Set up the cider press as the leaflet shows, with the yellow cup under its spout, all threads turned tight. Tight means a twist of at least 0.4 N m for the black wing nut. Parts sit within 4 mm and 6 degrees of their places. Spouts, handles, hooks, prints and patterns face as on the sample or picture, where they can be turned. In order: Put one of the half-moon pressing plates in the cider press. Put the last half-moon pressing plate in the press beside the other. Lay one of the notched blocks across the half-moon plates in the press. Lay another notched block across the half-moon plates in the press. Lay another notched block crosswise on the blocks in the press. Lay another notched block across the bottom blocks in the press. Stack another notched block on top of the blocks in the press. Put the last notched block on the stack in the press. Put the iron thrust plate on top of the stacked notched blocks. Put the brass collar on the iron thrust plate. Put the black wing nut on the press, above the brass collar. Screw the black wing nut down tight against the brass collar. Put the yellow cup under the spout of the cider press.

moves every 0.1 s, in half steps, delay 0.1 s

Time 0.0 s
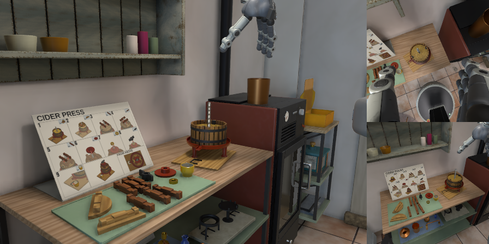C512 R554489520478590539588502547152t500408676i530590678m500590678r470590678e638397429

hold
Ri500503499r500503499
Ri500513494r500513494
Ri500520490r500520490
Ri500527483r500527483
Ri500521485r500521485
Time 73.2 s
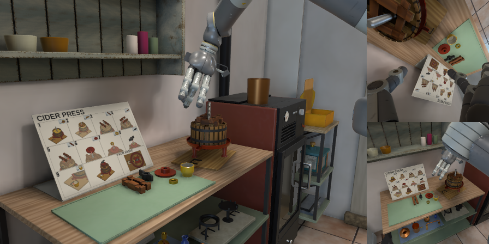C512 R501536512461592495509498400101t500436676i530624657m500561678r470624657e554447424

R442546429500472500500
R445550426500472500500
R448554426500472500500
R452556428500472500500
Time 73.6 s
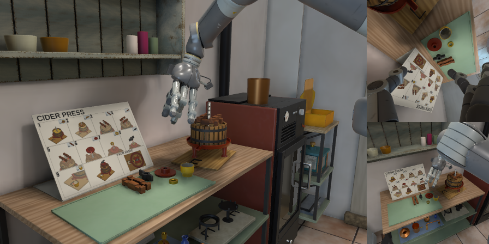C512 R488546496464592487531498405101t500436676i530624657m500561678r470624657e552452420

R454558428500470500500e487536482
R457560429501470502500
R457566429501470502500
R460566432500470500500
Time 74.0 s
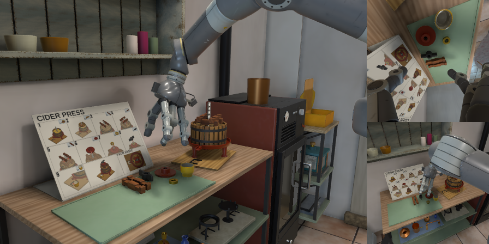C512 R478560479468593479552499414101t500436676i530624657m500561678r470624657e549460416

R462566440500468500500
R464566446500468500500
R472554461500474500500
R479538476500482500500
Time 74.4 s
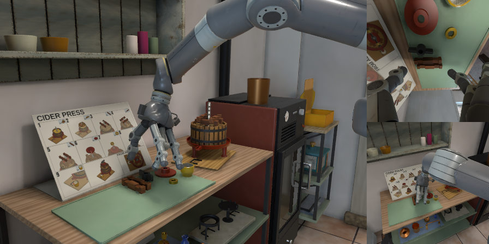C512 R470575466475593472571498429101t500436676i530624657m500561678r470624657e546469416

R491520489500490503500
hold
R500498500500500500500
hold
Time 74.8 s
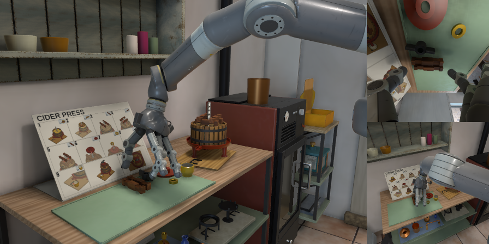C512 R468578464476593471575499434101t500436676i530624657m500561678r470624657e545473418

hold
R500516500
R500534500t500506500m500496500e494526500
R500542500m500495500e494530500
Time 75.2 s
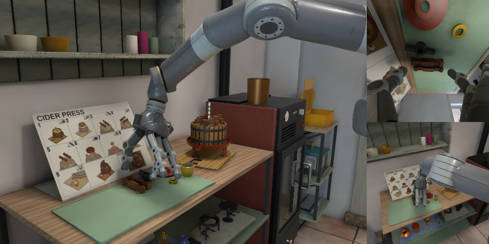C512 R468581464477593471575499434101t500437676i530624657m500561678r470624657e544474418

R502536499e496524501
R503520500m500495500
R500506500m500495500
Rm500499500
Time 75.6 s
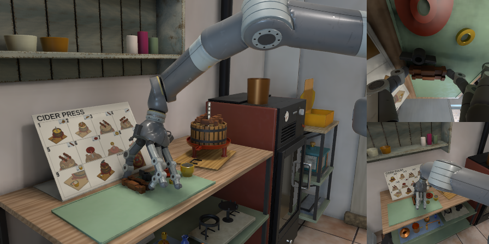C512 R468587464476593471575498434091t500441676i530624657m500555678r470624657e543479418

Rm500496500r500500501
Rt500507500i500494505m500487499r500495505
Rt500513500i500493506m500478498r500493506
Rt500515499i500492506m500478497r500491508
R500498500t500518499i500492506m500476497r500491507
